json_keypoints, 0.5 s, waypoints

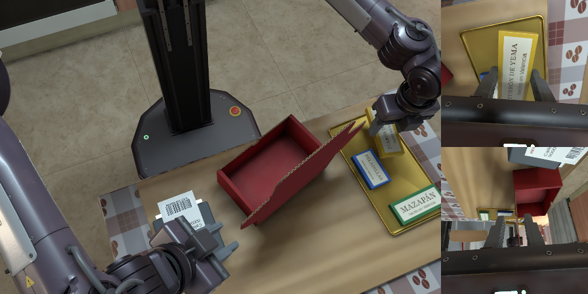R 517 -65 218, -25 62 -74, -93 -36 1, 30. L 379 369 85, -1 0 -100, 18 98 0, 50. Base. Camera 624 -102 840, -39 12 -91, 31 95 0
{"right": {"points": [546.8, -139.8, 307.0, 540.7, -56.3, 217.4, 494.1, -74.3, 217.8]}, "left": {"points": [379.7, 368.6, 204.9, 385.1, 403.6, 85.0, 372.2, 334.4, 84.8]}, "base": [0.0, 0.0, 0.000]}

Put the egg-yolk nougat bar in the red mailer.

{"right": {"points": [546.5, -140.2, 307.1, 540.4, -56.8, 217.4, 493.9, -74.8, 217.8]}, "left": {"points": [325.5, 303.7, 229.1, 340.2, 333.5, 108.6, 304.5, 273.0, 109.7]}}
